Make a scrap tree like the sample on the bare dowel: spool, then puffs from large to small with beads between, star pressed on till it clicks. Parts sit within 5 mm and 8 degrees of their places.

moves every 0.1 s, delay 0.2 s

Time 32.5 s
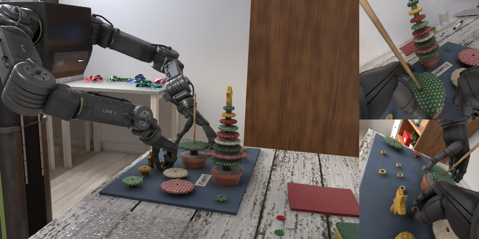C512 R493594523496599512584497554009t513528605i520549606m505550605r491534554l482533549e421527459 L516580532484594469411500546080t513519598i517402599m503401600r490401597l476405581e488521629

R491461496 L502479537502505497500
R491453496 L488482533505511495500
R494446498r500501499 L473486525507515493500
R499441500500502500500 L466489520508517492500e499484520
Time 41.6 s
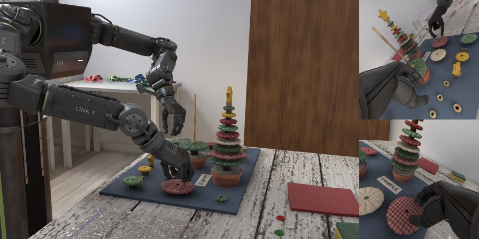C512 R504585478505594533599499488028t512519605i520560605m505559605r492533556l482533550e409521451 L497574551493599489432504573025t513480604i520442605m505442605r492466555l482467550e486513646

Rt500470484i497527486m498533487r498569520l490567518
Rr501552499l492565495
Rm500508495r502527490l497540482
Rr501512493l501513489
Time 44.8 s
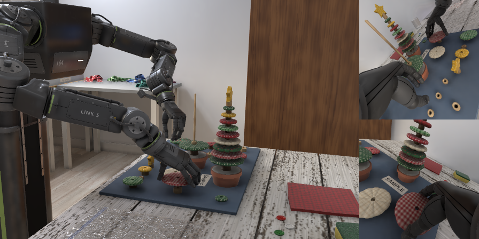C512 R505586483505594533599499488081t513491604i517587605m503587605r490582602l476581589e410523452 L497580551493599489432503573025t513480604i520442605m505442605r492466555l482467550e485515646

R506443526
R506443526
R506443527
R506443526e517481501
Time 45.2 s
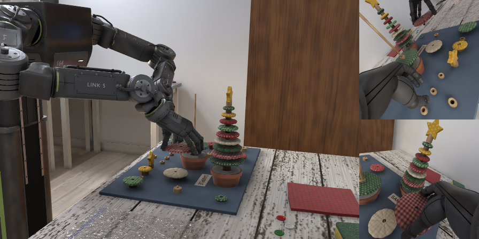C512 R507567492505594533599499488081t513491604i518588605m503587605r490582602l477581590e412518450 L497587551493599489432503573025t513480604i520442605m505442605r492466555l482467550e484520645

R506444527
R506445529
R507450534
R510462542
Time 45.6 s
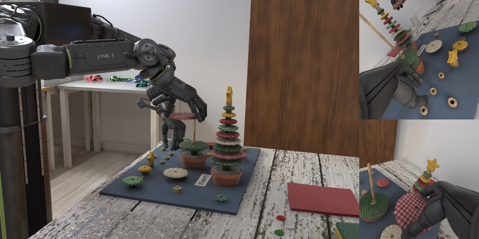C512 R509547501505594533599499488081t513491604i518588605m503587605r490582602l477581590e417511451 L497587551493599489432504573025t513480604i520442605m505442605r492466555l482467550e484521645

R512475550
R514488556t499513503
R513497556e538500528
R510505546
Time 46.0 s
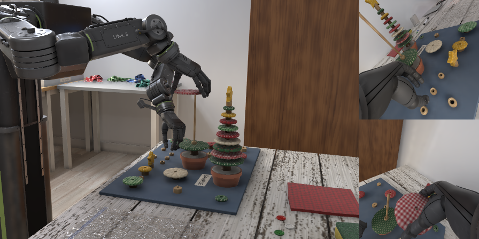C512 R512534516505594533599499488081t513491604i518588605m503587605r490582602l477581590e427508455 L497587551493599489432504573025t513480604i520442605m505442605r492466555l482467550e484521645

R507508533
R503507517
R500504507
hold
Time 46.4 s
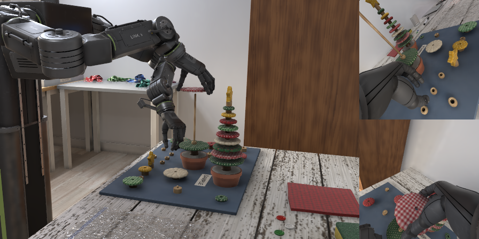C512 R516536531504594533599500488081t512491604i518588605m503587605r490582602l477581590e438508464 L497587551493599489432504573025t513480604i520442605m505442605r492466555l482467550e484521645

hold
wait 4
R499499499
hold
hold
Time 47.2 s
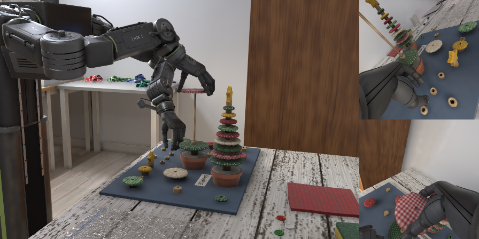C512 R516537532505594533599499488081t512491604i518588605m503587605r490582602l477581590e439509465 L497587551493599489432504573025t513480604i520442605m505442605r492466555l482467550e484521645

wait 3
R499501501
R499503501
R499505501
R499506500t501512503i499494502m501494501
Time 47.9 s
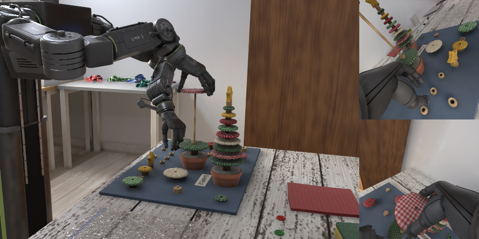C512 R516537532505594533599499488081t512491604i518588605m503587605r490582602l477581590e439509465 L497587551493599489432504573025t513480604i520442605m505442605r492466555l482467550e484521645

R499506500
R498505500
hold
hold
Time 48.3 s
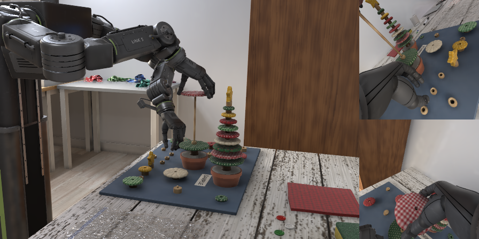C512 R516539532505594533599499488081t512491604i517588605m504587606r490582602l477581590e439510465 L497587551493599489432504573025t513480604i520442605m505442605r492466555l482467550e484521645

hold
R499520500 L495507497
R499542500t500510502i499496501m501495500 L492515493
R499558500t500508502i499497501 L491518492
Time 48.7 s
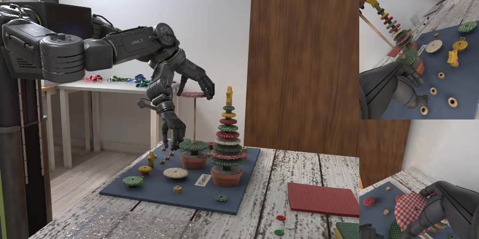C512 R516540532505594533599499488081t513491604i517588605m504587606r490582602l477581590e439511465 L497587551493599489432504573025t513480604i520442605m505442605r492466555l482467550e484521645

R499561500t500507502m500496500e494527506 L492516493e499509490
R499561500i500498501e494525507 L495511496
R499558500t500507502m500497500 L497506498t500497500i500502500m500502500
R499543500 L498503500t500495500i500505500m500505500
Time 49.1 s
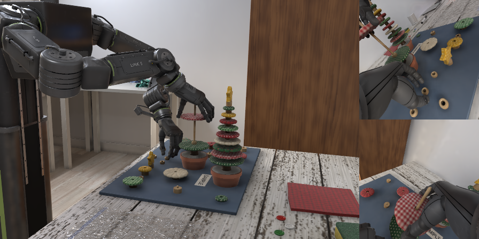C512 R516560532504594533599500488081t512490603i517588605m504587605r490582602l477581590e436519467 L495593548493599489432503573025t513480604i520442605m505442605r492466555l482467550e483525642

R498526500 Lt500495500
R499511500t500506502i500498501 Lt500496500i500505500m500505500
R499504500t500505501i500499500m500498500 L499500500t500496500i500505500m500505500
R499501500t500502500m500499500l500501500 Lt500496500i500505500m500505500
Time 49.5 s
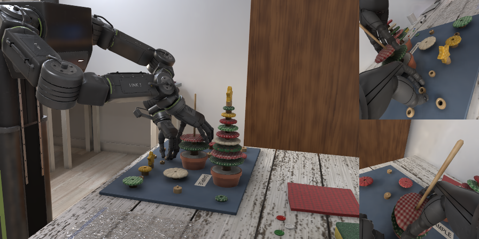C512 R516574532504594533599500488081t512490603i517588605m504587605r490582602l477581590e435526469 L494594548493599489432504573016t513475604i520446605m505446605r492466555l482467550e483525641

R499501500t500499500i500501500m500501500r500501500 Lt500496500i500505500m500505500
Rm500501500r500502500 Lt500501500i500505500m500499500
Rt500499500i500502499m500502500r500503500l500502499 Li500505500m500499500
Rt500498499i500502499m500502500r500503500l500502499 Lt500496499i499501499m500502499
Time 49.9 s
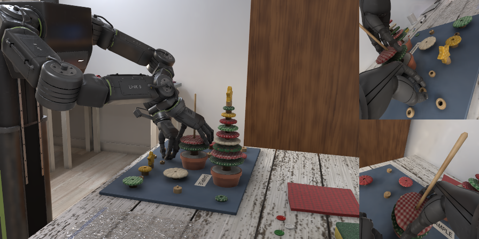C512 R516575532505594533599499488081t513489603i517589604m504588605r490582602l476581589e434527469 L494594548493599489432504573010t513473605i520452606m505450606r492466555l482467550e483525641

Rt500494497i500505497m500506497r500507500l500506497 Lt500491498i499501499m500505499r500500499l500500498
Rt500495498r500511497l500509494 Lt500493498i499500499m500504499r500500498
Rt500497498m500504498 Lt500495499i500502500r500500497
R498497498l500505496 L499497500i500502499l500500498
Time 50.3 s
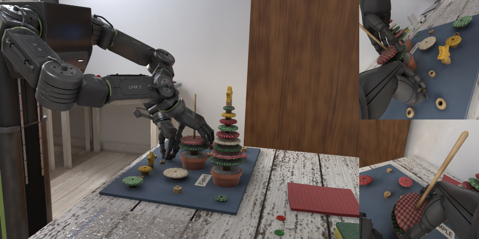C512 R516575532505594533599499488081t513486601i517592602m504592604r490588602l476585587e434527469 L494594548493599489432504573008t513472605i520454605m505450606r492466555l482467549e483525641

R494488483t500501500 L500483500
R488479467t501500500 L502466499500499500500m500505498r500499498l500500498
R478479455l500502499 L505449496500497500500
R469487454t500500499 L507440493500496500500t499494498e512469498
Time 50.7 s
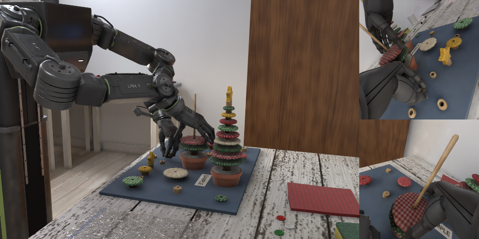C512 R515573529505594533599499488081t513484601i517594601m504595602r490595599l477590585e434526468 L495591548493599489432504573007t513472605i520455604m505450606r492466552l482467547e483525641

R469507456t499500500l500502498 L509434491500495500500e513465495
R475526460l499502498 L510433491500494500500i500500501e512465493
R481541463l499502498 L511433491500494500500e511464492
R486544467l499503498 L513434490500494500500
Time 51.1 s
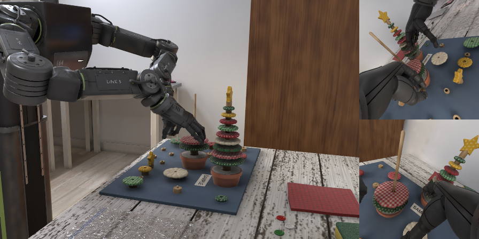C512 R506571513505594533599499488081t513484600i517594601m504595602r490595599l477591584e422521457 L498570546494599488428504569007t513472604i520455604m506450606r492465551l482467546e487515642

R490532477 L515435488501495500500
R494516489 L518436485501495500500
L525444480500495500500
L530456476500496500500
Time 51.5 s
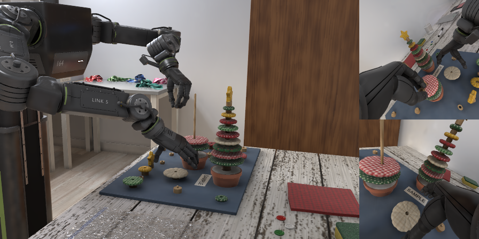C512 R502584502504594534599499488081t512484601i517594601m504595602r490595599l476593582e414524454 L503547542495599488423504564007t513472604i520455605m506450606r492465551l482467546e491502639

L530478476
L525497480e503495477
Re503497500 L516505488e501501486
Le501501494
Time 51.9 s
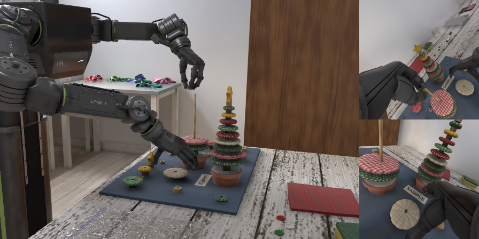C512 R502585502505594533599499488081t512484601i517594601m504595602r490595599l476593582e413524453 L512534535495599489421503561007t513472604i520455605m506450606r492465551l482467546e493494630

L501501500
hold
hold
hold
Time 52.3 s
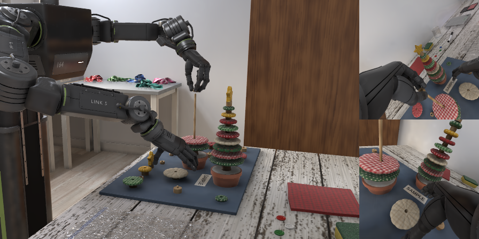C512 R502585502505594533599499488081t512484601i517594601m504595602r490595599l476593582e413524453 L516535531495599488421503561007t513472604i520455605m506450606r492465551l482467546e493494627

hold
R500500502
L499500502
hold
L500500501
hold
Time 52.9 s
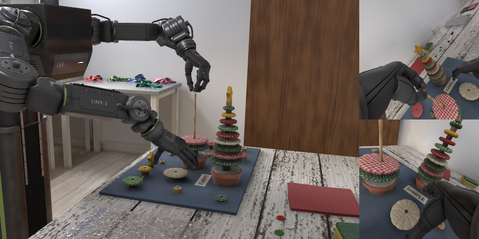C512 R502585502505594533599499488081t512484601i517594601m504595602r490595599l476593582e414524453 L516535532495599488421503561007t513472604i520455605m506450606r492465551l482467546e493494627

hold
hold
hold
Rt500502501i501499502m500499501r500492502l500498501
Rt500503502i502497503m501498502r500470501l501481508
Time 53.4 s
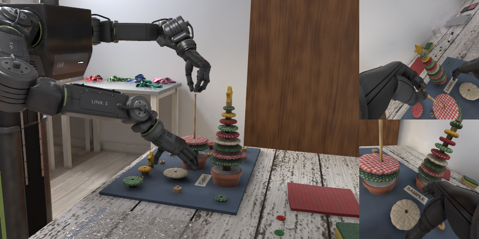C512 R502585502505594533599499488081t512484601i517594601m504595602r490595599l476593582e414524453 L516536532495599488421503561007t513472604i520455605m506450606r492465551l482467546e493495627

Rt500505502i502495503m501496502r501446481l504454502
Rt500504502m502496502r502448460l506444478
Rm501497501r500469460l505460462
Rr501491474l502484466
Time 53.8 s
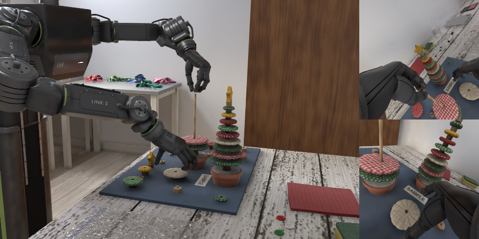C512 R502585502505594533599499488081t512487602i519591604m504592604r492552592l478560589e414524453 L516536532495599488421503561007t513472604i520455605m506450606r492465551l482467546e493495627

Rr501499492l501498486
hold
Rt500502501i500499501m500499501r500500497l500501498 L498500501
Rt500506502i500497501m500497501l500501497 L498501501t500495499i500500499r500500499l501499499
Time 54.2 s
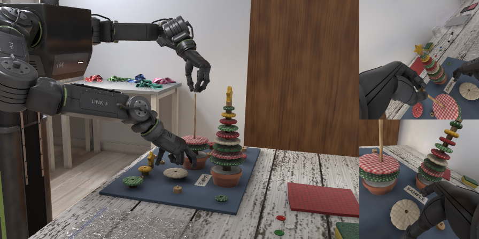C512 R502585502505594533599499488081t512489603i520589604m505590605r492533558l482532553e414524453 L516536532495599488421503561007t513472604i520455605m506450606r492465551l482467546e493495627

Rt500501500i500499500m500499500 L498502502
Rt500507502i500496501m500494500r500500498l500500498 L499504502
Rt500499500i500499500m500499499r500501500l500499500 L499505501
Rl500500501 L499506501
Rm500501500r500500501 L499506501
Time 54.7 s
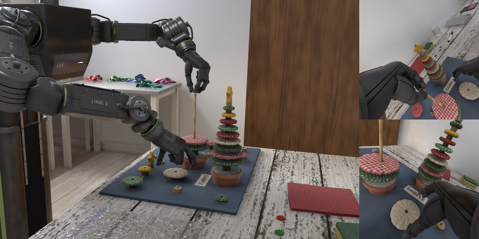C512 R502585502505594533599499488081t512492604i519587605m505587606r492533555l482533550e414524453 L516536532495599488421503561007t513472605i520454605m506450606r492465550l482466545e493495627

Rt500499500 L499504501
hold
hold
hold
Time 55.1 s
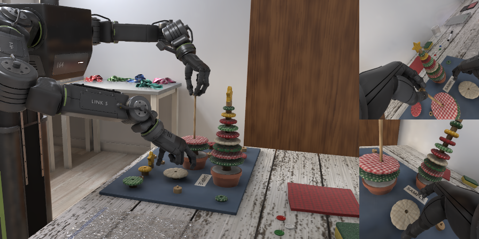C512 R502585502505594533599499488081t512492604i519586605m505587605r492534556l482533550e414524453 L516539532495599488421503561007t513472605i520454605m506450606r492465550l482466545e493496627

L500516502493500505500
L501534503488500509500
L501549504487499510500
L501555504490499508500e494534510
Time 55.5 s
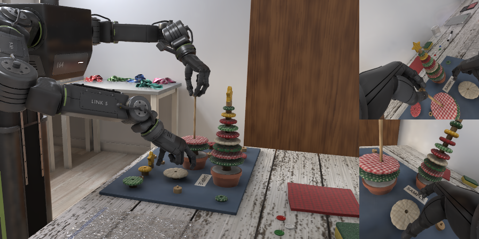C512 R502585502505594533599499488081t512492604i519586605m505586605r492534556l482533551e414524453 L516540532494599487421503561007t513472605i520454605m506450606r492465550l482466545e493497628

L499559502
L499559501497500502500
L498546501
L499527501t498495498
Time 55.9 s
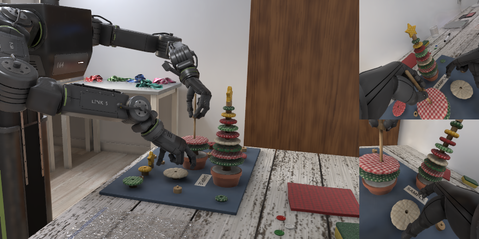C512 R502585502505594533599499488081t512492604i519586605m505586605r492534556l482533551e414524453 L516558532484595474420503560007t514472605i520454605m506450606r492465550l482466545e491510632

L499511501
L499504501t499496499m499504498
L499502501t500499500m500501499
Lt501501500i500499500m500499500
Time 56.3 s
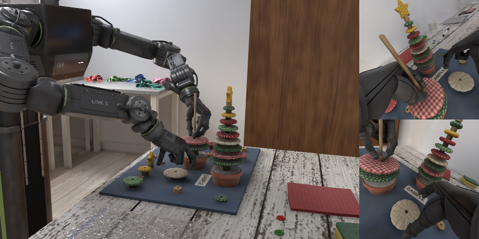C512 R502585502505594533599499488081t512492604i519586605m505586605r492534556l482533551e414524453 L516571532484595473420503560007t513472604i520454605m506450606r492465550l482466545e489517631

Lt500501500i500498500
Lt500502500i500497500m500498500
Lt500503500i500497500m500497500
Lt500506500i500493500m500493500r500500501l500500501
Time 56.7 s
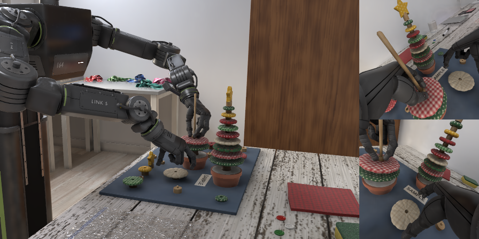C512 R502585502505594533599499488081t512492604i519586605m505586605r492534556l482533551e414524453 L516571532484595473420503560010t514473605i520453605m506449605r492465550l482466545e489517631

Lt500507500i500491501m500491500r500501502l500501502
Lt499505500m500491500r500501504
Li500495501l500501502
Li500498500m500499500r500500503l500501502
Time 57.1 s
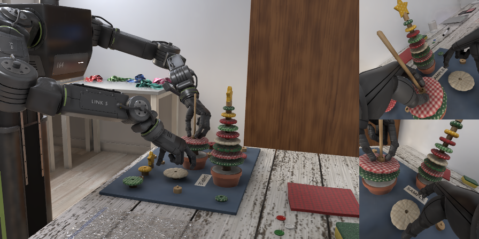C512 R502585502505594533599499488081t512492604i519586605m505586605r492534556l482533551e414524453 L516571532484595473420503560018t514477605i520448605m506445605r492465550l482466546e489517631

L501498503m500502500
L510491518m500503500
L518485535t500502500i500496500m500499500r500500501l500500501
L514491551500498500500t500508500i500491500m500492500e494486542
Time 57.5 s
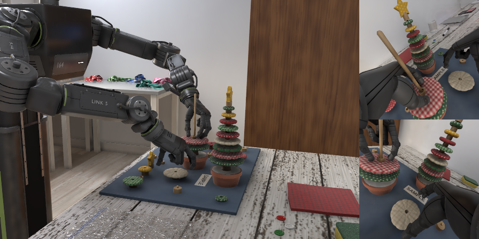C512 R502585502505594533599499488081t512492604i519586605m505586605r492534556l482533551e414524453 L516571532484595473420503560028t513481605i520442605m506439605r492466555l482468549e489517631

L502503559500496501500t500513500i500486500m500487500
L491513562500495502500t500517500i500483500m500483500
L485518562500495502500t500518500i500482500m500482500
L482521561500495502500t500518499i500483499m500482500
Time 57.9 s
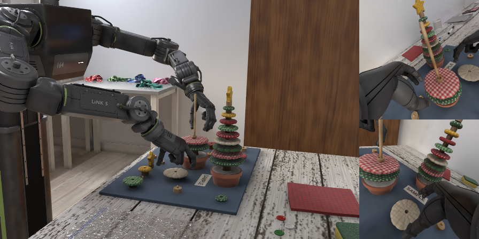C512 R502585502505594533599499488081t512492604i519586605m505586605r492534556l482533551e414524453 L521569547484595472419504558041t513487605i520434605m506433605r492466555l482468550e487513644

L482522560500495502500
L482522561500495502500
L482522561500495502500
L481521560500495502500
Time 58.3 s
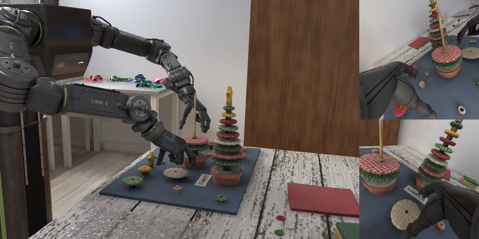C512 R502585502505594533599499488081t512492604i519586605m505586605r492534556l482533551e414524453 L515575568485594471415502552080t513509604i520412605m506412605r492466555l482468550e477514662

L483520556500495502500
L488514539
L493507520
hold
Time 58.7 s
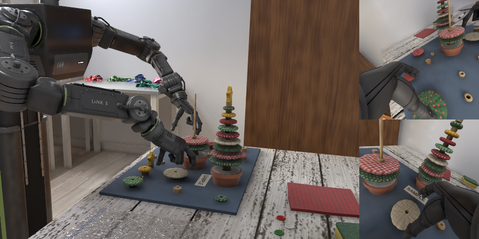C512 R502585502505594533599499488081t512492604i519586605m505586605r492534556l482533551e414524453 L509583589485594469412501547080t513510603i520411604m506410605r492466555l482468550e465512677

hold
hold
hold
hold
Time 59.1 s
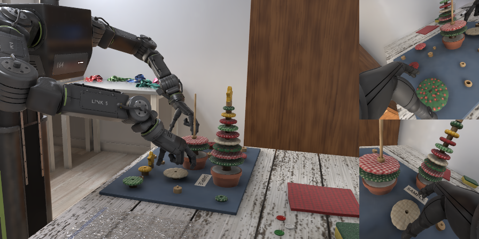C512 R502585502505594533599499488081t512492604i519586605m505586605r492534556l482533551e414524453 L507585595484594469411500546080t513510603i520411604m506410605r492466555l482468550e462511679

L499499499
hold
L499499499
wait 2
L497507495
L495514491e507509491
L494518490e507512490
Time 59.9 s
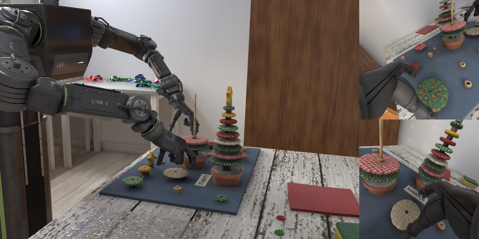C512 R502585502505594533599499488081t512492604i519586605m505586605r492534556l482533551e414524453 L507585594484594469411500546080t513510603i520411604m506410605r492466555l482468550e462511679

L494516492e506510491
L496511495
L497506498t500493501i500503501m500503500
Lt500490501i500505501m500505500
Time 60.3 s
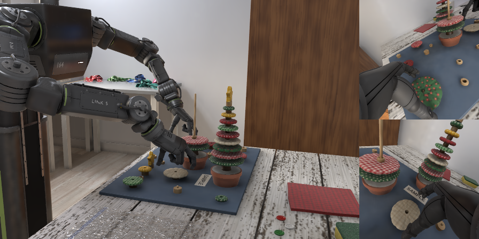C512 R502585502505594533599499488081t512492604i519586605m505586605r492534556l482533551e414524453 L505591591484594469411500546080t513510603i520411604m506410605r492466555l482468550e464515676

L499501500m500505500
Lt500494500i500505500m500505500
Lt500497500i500501500m500501500
L499500500t500493501i500503501m500503500r500500499
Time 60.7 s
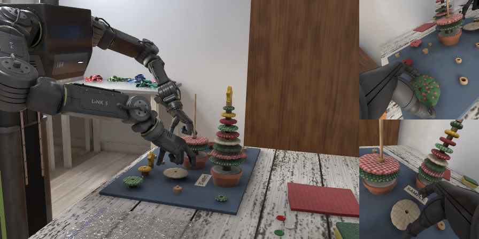C512 R502585502505594533599499488081t512492604i519586605m505586605r492534556l482533551e414524453 L505592591484594469411500546075t513503604i520415605m506414605r492466555l482468550e464516676

Lt500489502i499505502m500505501r500500497l501500498
Lt500489501
Lt500489501i499506501m500506501
Lr500500498l501500498
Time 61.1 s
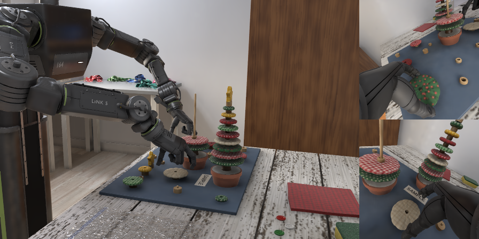C512 R502585502505594533599499488081t512492604i519586605m505586605r492534556l482533551e414524453 L505592591484594469411500546074t513502605i520415606m506415605r492466554l482468549e464516676

L499497499i500506501r500500498
L499484496r500500498l500500498
L500468491
L502454482t500488501r500500498l500500498
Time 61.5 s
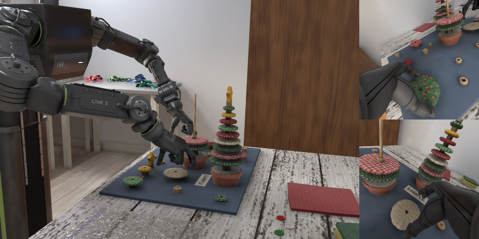C512 R502585502505594533599499488081t512492604i519586605m505586605r492534556l482533551e414524453 L505592590484594469411500546073t513502605i520416605m506415605r492467551l483467546e464516676

L503448474
L504445469
L504444467r500499498l500499499
L504444467
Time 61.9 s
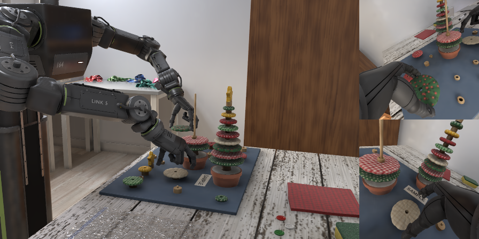C512 R502585502505594533599499488081t512492604i519586605m505586605r492534556l482533551e414524453 L506576584484594469411500546073t512502604i520416606m506415606r492467549l482467544e466512676

L503444467e522484480
L503444468
L504444468500500500500t501489501r499499499l500499499
L504446466
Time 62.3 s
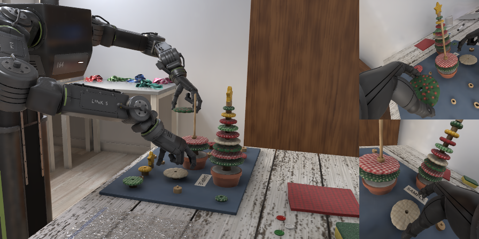C512 R502585502505594533599499488081t512492604i519586605m505586605r492534556l482533551e414524453 L508557572484594469411500546073t512501604i520416606m506415606r492466548l482467544e473508670

L505450462
L506461454
L507472446e526490448
L508485440e524494442
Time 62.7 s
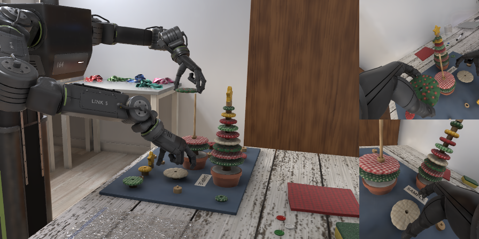C512 R502585502505594533599499488081t512492604i519586605m505586605r492534556l482533551e414524453 L511538560484594470411500546073t513502605i520416606m506415606r491465547l482466543e481502661

L508494440e520495440
L506504451e513502451
L504509464
L502508481
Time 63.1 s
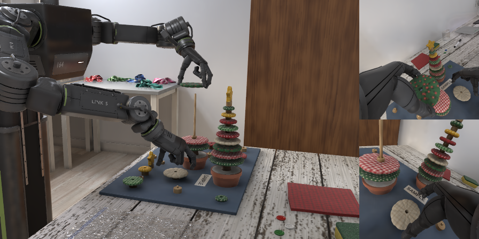C512 R502585502505594533599499488081t512492604i519586605m505586605r492534556l482533551e414524453 L514533539483594470411499546073t513502605i520416606m506415606r491465547l482466543e490499641

hold
hold
hold
hold
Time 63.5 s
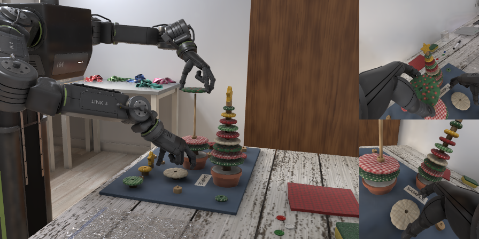C512 R502585502505594533599499488081t512492604i519586605m505586605r492534556l482533551e414524453 L515536532484594470411500546073t513502605i520416606m506415606r491465547l482466543e492500632

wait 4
L500499502
hold
hold
hold
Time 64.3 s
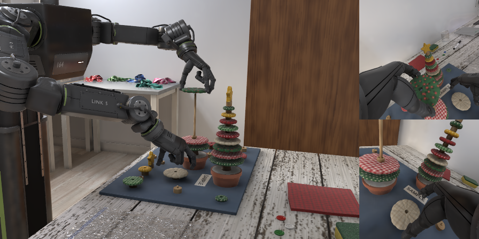C512 R502585502505594533599499488081t512492604i519586605m505586605r492534556l482533551e414524453 L516536532484594469411500546073t513502605i520416606m506415606r491465547l482466543e492500632

hold
L499501500
L499502500
L499504500
L499505501
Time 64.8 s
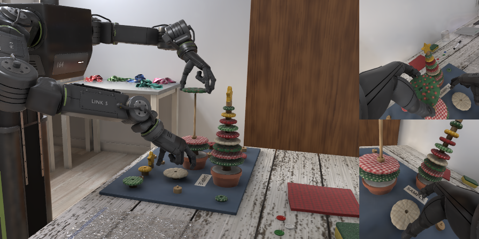C512 R502585502505594533599499488081t512492604i519586605m505586605r492534556l482533551e414524453 L516536533484594469411500546073t513502605i520416606m506415606r491465547l482466543e492500632

L499506501
L499506501
L498505501
hold
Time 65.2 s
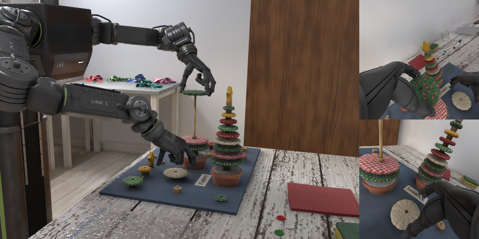C512 R502585502505594533599499488081t512492604i519586605m505586605r492534556l482533551e414524453 L516538532484594469411500546073t513502605i520416606m506415606r491465547l482466543e492501632

hold
hold
L499502501
L499518501
L499536501
